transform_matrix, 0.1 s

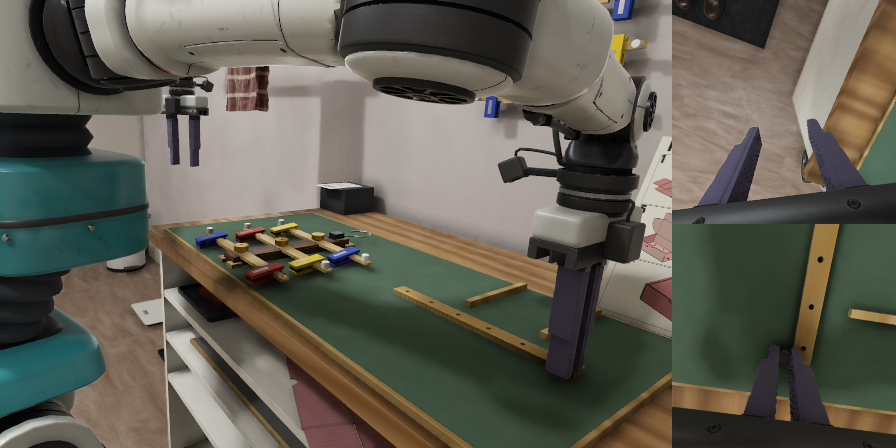R 327 -578 34, 0 0 -100, 97 -25 0, 12. L 523 412 140, 0 0 -100, 24 -97 0, 54. Base. Camera -180 -663 279, 76 61 -23, 63 -78 4
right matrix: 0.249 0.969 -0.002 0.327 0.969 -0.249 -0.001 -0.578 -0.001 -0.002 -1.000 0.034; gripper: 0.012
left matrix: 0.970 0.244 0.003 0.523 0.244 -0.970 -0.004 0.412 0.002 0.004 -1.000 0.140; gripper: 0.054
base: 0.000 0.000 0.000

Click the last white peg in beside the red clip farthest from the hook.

right matrix: 0.249 0.969 -0.002 0.326 0.969 -0.249 -0.001 -0.573 -0.001 -0.002 -1.000 0.059; gripper: 0.000
